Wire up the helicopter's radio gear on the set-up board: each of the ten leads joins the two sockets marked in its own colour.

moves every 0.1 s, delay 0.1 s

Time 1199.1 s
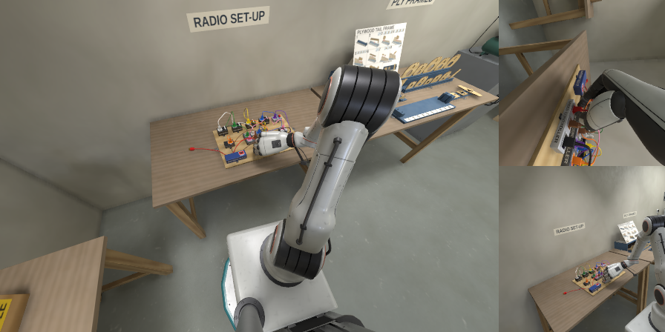C554 R513665405464567565409488461000t520553676i523586679m509564589r485561579l468559572e546541319

Ri501490497
Rt500503499i501493498
R501498500t500501499i500497499
R501499500t500499500i500501500
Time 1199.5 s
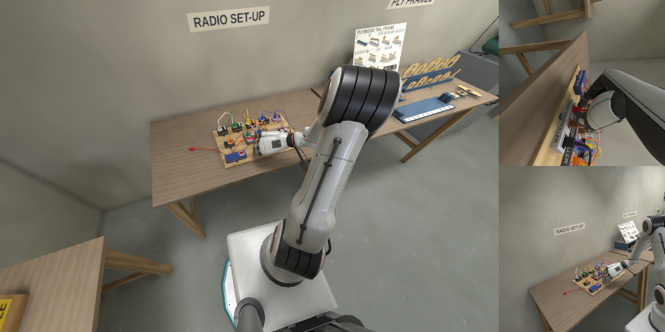C554 R513665405464567565409488461001t520553676i522586679m510564588r485561579l468559572e546541319

R502499499
R503498498t500497500i500501499
R504495494t500496500i500501499
R506492489
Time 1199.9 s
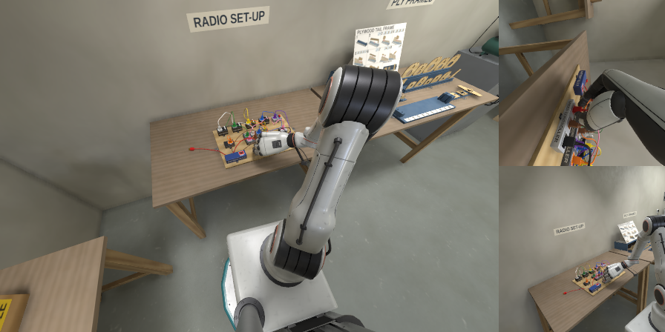C554 R513665404463567565409488461003t520552675i522589679m509564588r485561579l468559572e546541318

R509486483t500497500
R510480482t501498500i500499500m500500503r500499502l500499502
R506473488t501498501m500498510r501495505l502496504
R502471496t501498501i499498500m500499507r501497508l500499506
